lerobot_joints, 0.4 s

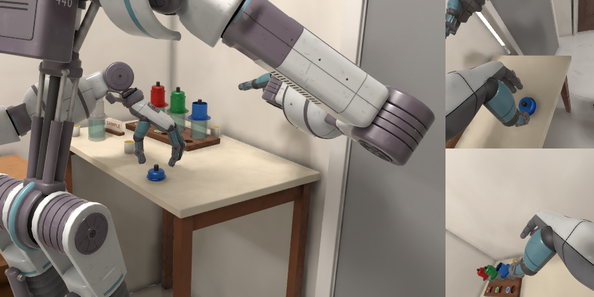R joints 46 52 -59 117 -9 -26 148, 674 -59 259, 33 91 -25, 94 -35 0, 50, tips 21 10 153, 21 106 155, 9 54 93. L joints 8 30 -17 129 45 -78 -25, 424 115 61, -1 0 -100, -50 87 1, 64, tips 21 -16 153, 33 -101 154, 9 -101 154. Torso joints 542. Base. Camera -803 -813 581, 82 48 -30, 51 -86 4
{"right_j1.pos": 46.4, "right_j2.pos": 52.4, "right_j3.pos": -58.6, "right_j4.pos": 117.1, "right_j5.pos": -9.1, "right_j6.pos": -25.9, "right_j7.pos": 147.7, "right_grip.pos": 42, "right_thumb_x.pos": 21.3, "right_thumb_y.pos": 9.9, "right_thumb_z.pos": 153.3, "right_index_x.pos": 21.3, "right_index_y.pos": 106.2, "right_index_z.pos": 154.9, "right_middle_x.pos": 8.5, "right_middle_y.pos": 54.0, "right_middle_z.pos": 92.7, "left_j1.pos": 7.7, "left_j2.pos": 30.3, "left_j3.pos": -17.1, "left_j4.pos": 128.8, "left_j5.pos": 45.4, "left_j6.pos": -78.0, "left_j7.pos": -25.2, "left_grip.pos": 54, "left_thumb_x.pos": 21.5, "left_thumb_y.pos": -16.0, "left_thumb_z.pos": 152.9, "left_index_x.pos": 33.2, "left_index_y.pos": -100.6, "left_index_z.pos": 154.4, "left_middle_x.pos": 8.9, "left_middle_y.pos": -101.0, "left_middle_z.pos": 154.1, "t1.pos": 542.4, "forward.pos": 0.0, "left.pos": 0.0, "turn_left.pos": 0.0}

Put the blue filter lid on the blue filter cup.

{"right_j1.pos": 46.5, "right_j2.pos": 52.5, "right_j3.pos": -58.5, "right_j4.pos": 117.2, "right_j5.pos": -9.1, "right_j6.pos": -25.9, "right_j7.pos": 147.7, "right_grip.pos": 42, "right_thumb_x.pos": 21.3, "right_thumb_y.pos": 10.0, "right_thumb_z.pos": 153.3, "right_index_x.pos": 21.4, "right_index_y.pos": 106.4, "right_index_z.pos": 154.9, "right_middle_x.pos": 8.5, "right_middle_y.pos": 54.0, "right_middle_z.pos": 92.9, "left_j1.pos": 6.0, "left_j2.pos": 29.9, "left_j3.pos": -17.5, "left_j4.pos": 126.0, "left_j5.pos": 44.6, "left_j6.pos": -74.3, "left_j7.pos": -27.9, "left_grip.pos": 44, "left_thumb_x.pos": 21.5, "left_thumb_y.pos": -21.0, "left_thumb_z.pos": 152.9, "left_index_x.pos": 33.2, "left_index_y.pos": -92.7, "left_index_z.pos": 154.4, "left_middle_x.pos": 8.9, "left_middle_y.pos": -93.2, "left_middle_z.pos": 154.1, "t1.pos": 541.8, "forward.pos": 0.0, "left.pos": -0.1, "turn_left.pos": 0.0}
